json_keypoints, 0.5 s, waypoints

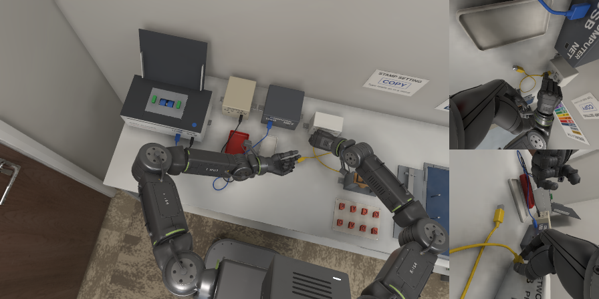R 614 -101 46, 55 4 -83, -1 100 4, 3, tips 15 28 104, 14 50 105, 5 38 53, -8 36 47, -18 35 43. L 505 -27 129, 49 -79 38, 1 43 90, 13, tips 13 -21 104, 12 -57 106, 6 -37 62, -9 -34 56, -18 -33 50. Base. Camera 140 138 1159, 30 7 -95, 24 -97 1
{"right": {"points": [547.6, -105.9, 145.7, 613.9, -112.3, 45.2, 613.5, -89.2, 46.1], "thumb": [14.5, 28.1, 104.2], "index": [14.5, 49.9, 105.1], "middle": [5.4, 37.7, 52.9], "ring": [-8.1, 36.0, 47.2], "little": [-18.4, 35.1, 42.6]}, "left": {"points": [447.1, 68.0, 83.8, 505.5, -19.4, 144.0, 505.2, -34.0, 113.9], "thumb": [12.9, -21.0, 104.4], "index": [12.4, -57.4, 105.5], "middle": [5.7, -36.7, 61.8], "ring": [-8.6, -34.0, 55.7], "little": [-18.1, -32.6, 50.0]}, "base": [0.0, 0.0, 0.000]}

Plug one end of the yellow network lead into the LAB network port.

{"right": {"points": [554.4, -106.7, 146.1, 620.6, -111.5, 45.7, 620.4, -91.6, 46.5], "thumb": [17.6, 52.2, 93.2], "index": [18.2, 25.9, 93.0], "middle": [5.3, 37.2, 53.6], "ring": [-8.2, 36.2, 47.2], "little": [-18.2, 35.1, 42.5]}, "left": {"points": [447.6, 68.1, 83.0, 505.9, -19.4, 143.1, 505.7, -33.9, 113.1], "thumb": [12.8, -21.1, 104.4], "index": [12.5, -56.4, 105.5], "middle": [5.6, -36.8, 62.0], "ring": [-8.6, -34.0, 55.1], "little": [-17.9, -32.6, 50.1]}}
